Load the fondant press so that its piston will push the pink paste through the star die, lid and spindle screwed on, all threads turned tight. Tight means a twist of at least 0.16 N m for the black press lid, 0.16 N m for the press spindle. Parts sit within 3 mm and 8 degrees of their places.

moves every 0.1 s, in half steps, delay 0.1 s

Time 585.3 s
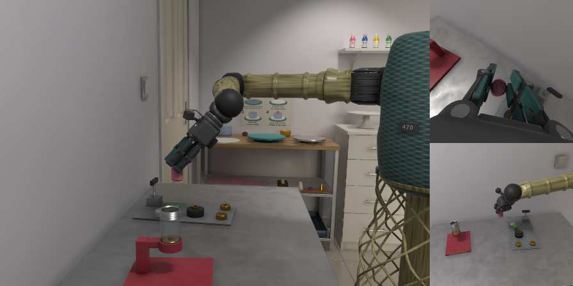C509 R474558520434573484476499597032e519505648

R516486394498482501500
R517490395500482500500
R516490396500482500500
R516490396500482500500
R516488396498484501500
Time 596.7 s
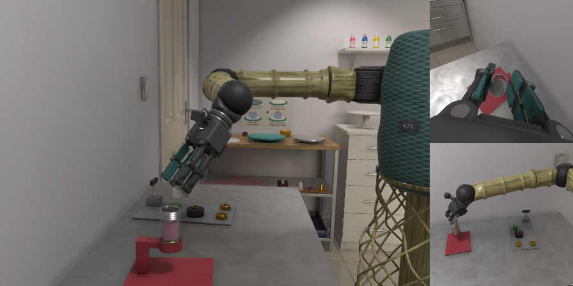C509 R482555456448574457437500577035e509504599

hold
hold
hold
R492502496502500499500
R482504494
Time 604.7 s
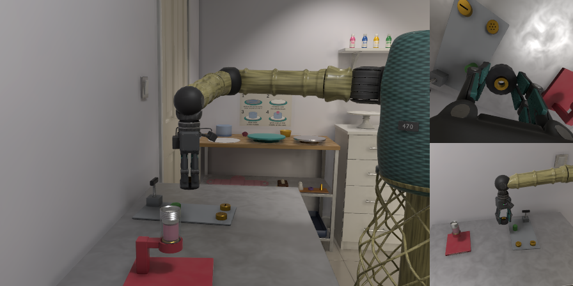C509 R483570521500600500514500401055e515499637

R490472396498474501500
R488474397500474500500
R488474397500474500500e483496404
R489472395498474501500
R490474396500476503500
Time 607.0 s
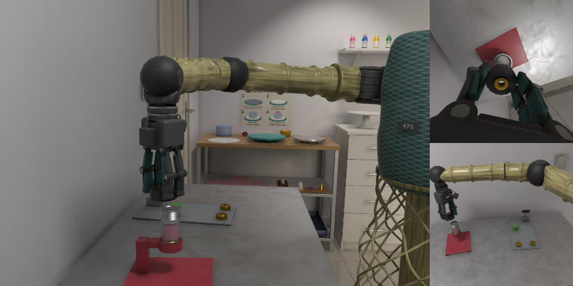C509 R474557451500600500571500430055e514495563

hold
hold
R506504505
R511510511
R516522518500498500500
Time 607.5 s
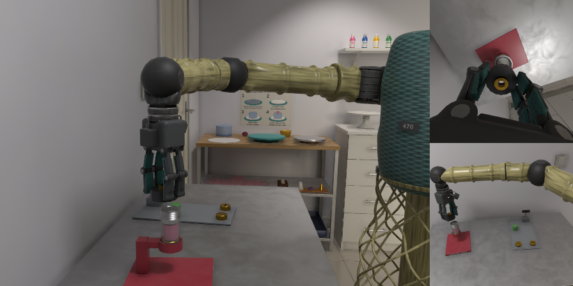C509 R475559453500600500571500430055e513496565

R518530519
R510530513
R504522502500500500500
R502516499
R502512499
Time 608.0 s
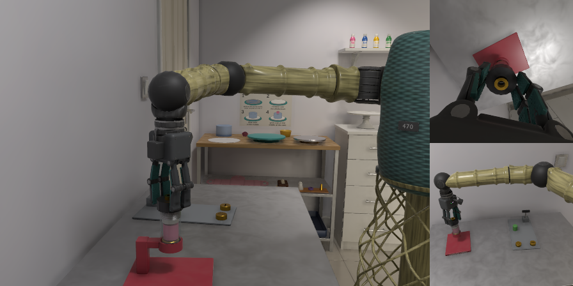C509 R477565455500600500572500430055e512498569

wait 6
R502498499
hold
hold
hold
R502500499
R502502499500502500500
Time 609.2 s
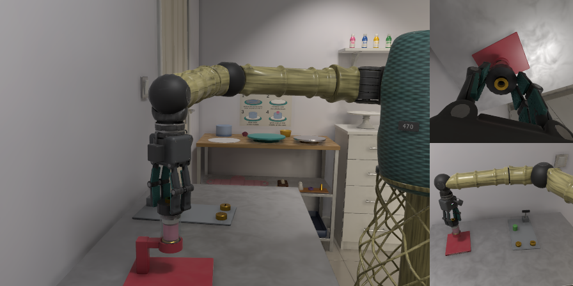C509 R477566455500600500572500430055e512499569

R502504499500504500500
R502504499498508501500
R502502499498524501500
R502504499500548500500
R502504499500564500500
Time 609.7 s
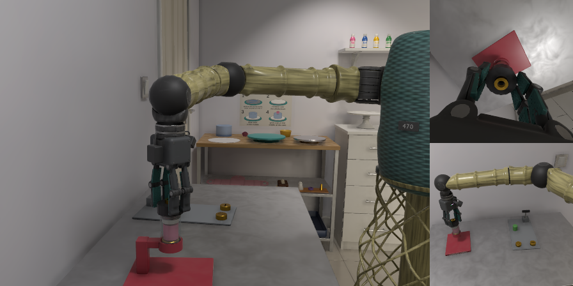C509 R477566455500600500556500417055e512499568

R502502499500570500500
R502504499500572500500
R502504499498572501500
R502504499498570501500
R502502499500570500500
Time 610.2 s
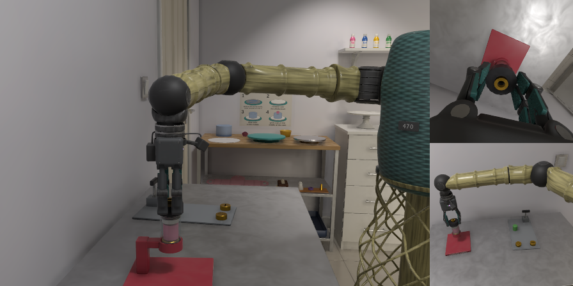C509 R477566455500600501486501401055e513497568

R502504499498572501500
R502504499498570501500
R502504499498570501500
R502502499498570501500
R502504499498570501500
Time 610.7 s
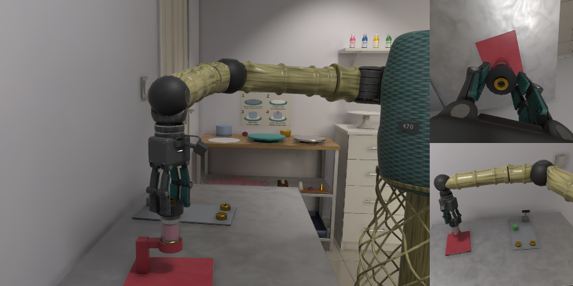C509 R477567455501600501428501431055e513496568

R502504499498572501500
R502502499498572501500
R502502499498570501500
R502502499500570503500
R502504499500570503500
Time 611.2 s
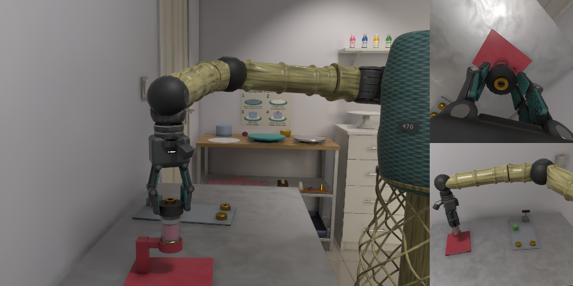C509 R477567455501600501400501491055e513494567

R502502499500570503500
R502502499500570503500
R502502499500572503500
R502504499500570503500
R502504499500570503500
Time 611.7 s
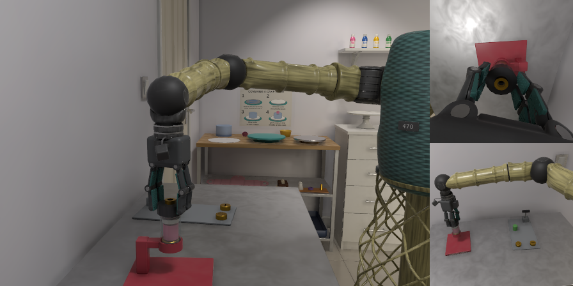C509 R477567455502600500413501549055e513493568

R502502499500570503500
R502502499501570502500
R502502499501570502500
R502502499501570502500
R502502499501570502500
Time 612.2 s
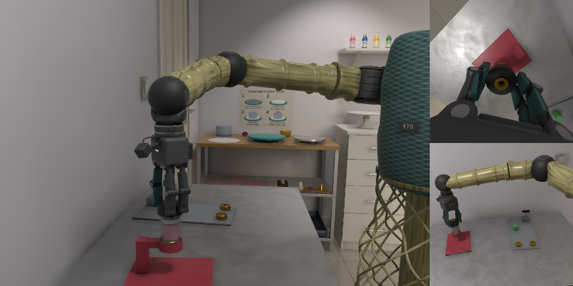C509 R477567455501600499468501595055e513490568

R502502499501572502500
R502504499501572502500
R502504499501570502500
R502502499500570500500
R502502499500570500500
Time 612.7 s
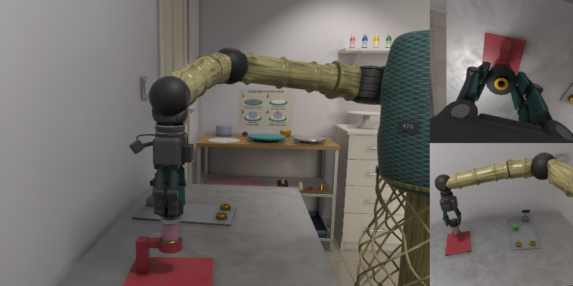C509 R477567455500600499528501596055e514488567

R502502499500570500500
R502502499500568500500
R502502499500548500500
R502502499500520500500
R502502499500504500500
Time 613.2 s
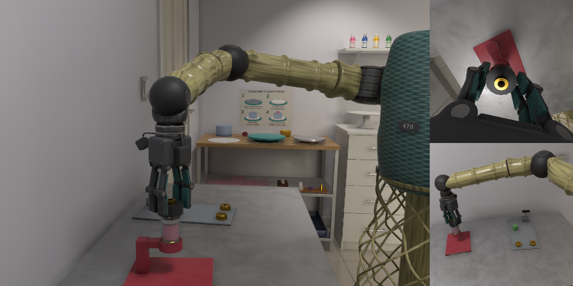C509 R477567455500600500570500572055e514486566

hold
R502500499500500500500
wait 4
R502498499500500500500
hold
hold
hold
R502500499500500500511
R502500499500498500500
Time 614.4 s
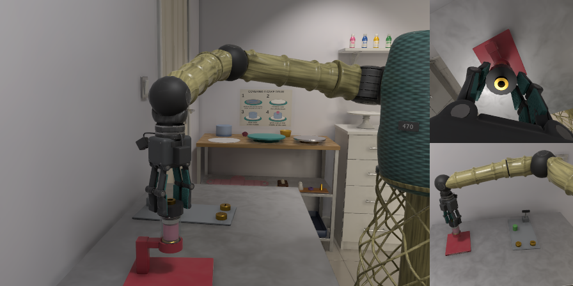C509 R477567455500600500570500571055e514486566

R500500500500494500500
R500500500500484500500
R500500500500452500500
R500500500500420500500
R500500500500404500500
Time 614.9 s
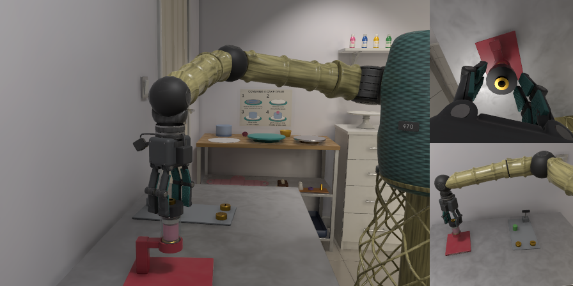C509 R477567455500600500541500591066e514487567

R500500500500400500500
R502500499502400499500
R501500502502400499500
R502500499500400500500
R500498500500400500500e498512504
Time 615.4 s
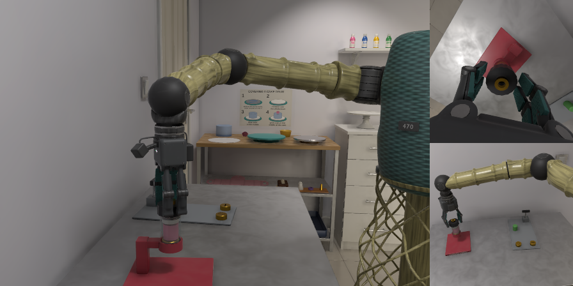C509 R477567455501600500450501586066e513489567

R500498500500400500500
R500502500500402500500
R502500499502402499500
R502498499502402499500
R502498499500402500500
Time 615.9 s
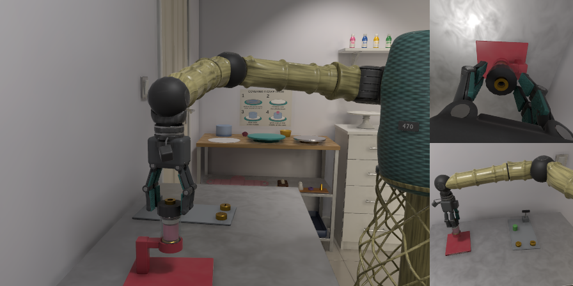C509 R477567455501600500400501500066e513492567

R501500502500400500500e498512504
R500500500500400500500
R500500500500402500500
R502500499500402500500
R503500500502400499500
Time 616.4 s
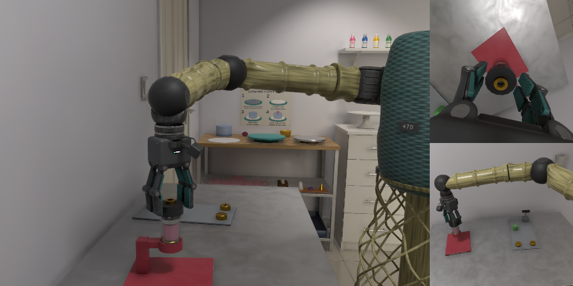C509 R477567455500600500434500425066e513494568

R500500500503400500500
R500500500500400500500
R502500499500400500500
R502498499500402500500e498512501
R502498499500400500500
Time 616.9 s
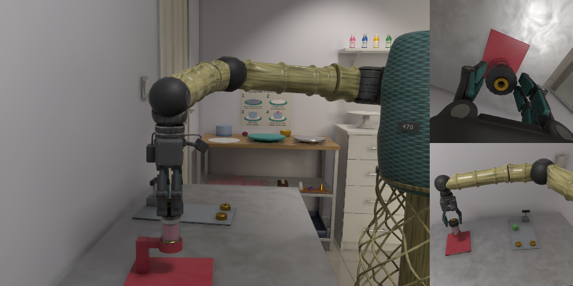C509 R477567455500600500523500403066e513495568

R500500500500404500500
R500500500500428500500
R502500499501462502484
R502500499501484502500
R502498499500494500500
